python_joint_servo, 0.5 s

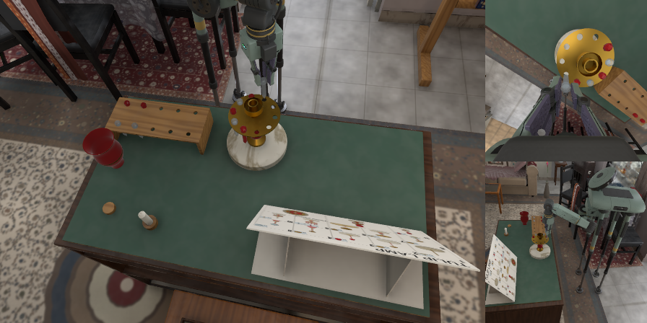R joints -95 112 65 91 65 112 127, 558 327 262, 0 0 -100, 73 -68 0, 17. Torso joints 609. Base. Camera 1116 559 920, -41 -25 -88, -37 92 -9
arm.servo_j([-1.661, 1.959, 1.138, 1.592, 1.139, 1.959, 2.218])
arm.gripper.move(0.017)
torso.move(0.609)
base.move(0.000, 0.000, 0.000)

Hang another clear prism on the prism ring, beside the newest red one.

arm.servo_j([-1.687, 1.898, 1.170, 1.684, 1.182, 1.900, 2.185])
arm.gripper.move(0.014)
